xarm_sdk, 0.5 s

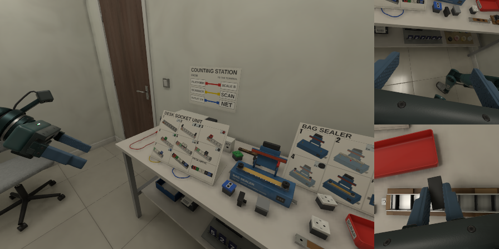R 118 -750 172, 44 -31 -84, -55 -83 2, 20. L 455 225 342, 15 -74 -66, -89 -40 24, 110. Base. Camera 121 -8 564, 91 -8 -41, -9 -100 0
right.set_servo_cartesian([117.9, -749.9, 172.3, 178.7, -32.4, -32.9])
right.set_gripper_position(157)
left.set_servo_cartesian([455.1, 224.6, 342.2, 159.9, -45.4, -51.2])
left.set_gripper_position(850)
base.move(0.0, 0.0, 0.0)

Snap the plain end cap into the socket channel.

right.set_servo_cartesian([25.6, -810.4, 130.8, 178.3, -35.9, -40.3])
right.set_gripper_position(111)
left.set_servo_cartesian([455.1, 224.6, 342.2, 160.0, -45.3, -51.2])
